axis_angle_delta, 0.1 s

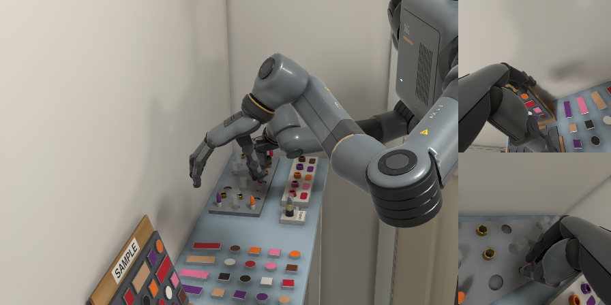R 416 -345 45, 0 0 -100, 41 -91 0, 3, tips 17 36 124, 24 55 125, 6 56 125, -13 40 67. L 514 75 273, 0 0 -100, -100 0 0, 96, tips 17 13 122, 29 -106 123, 6 -107 125, -18 -107 121. Base. Camera 552 1168 821, -4 -91 -42, -100 6 -4

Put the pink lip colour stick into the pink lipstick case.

right position: -2.7 0.2 1.4; rotation: -0.31 0.86 0.41 0.1; gripper: 0.0; thumb: 0.0 0.4 -0.2; index: 0.0 -0.2 0.0; middle: 0.0 -0.2 -0.2; ring: 0.0 0.0 0.0
left position: 0.0 0.0 0.0
base: 0.0 0.0 0.0
